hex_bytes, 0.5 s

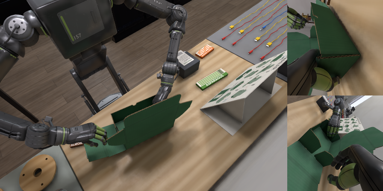R -249 664 266, 35 92 -17, 80 -21 56, 20, tips 15 29 125, 21 65 126, 4 64 125, -13 65 122, -27 67 109. L 30 774 440, 32 74 -59, 84 7 54, 5, tips 15 -39 123, 20 -58 124, 4 -60 125, -13 -61 121, -27 -59 109. Base. Camera 807, -8 81 58, 99 10 0

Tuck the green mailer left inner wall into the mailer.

80A8777D08417A47CFC9180080080080080080080080080080080080080080080084982B7CB7897FB770FFF7F47F37F68018168017FF80F7F68008008007FD802808800800800
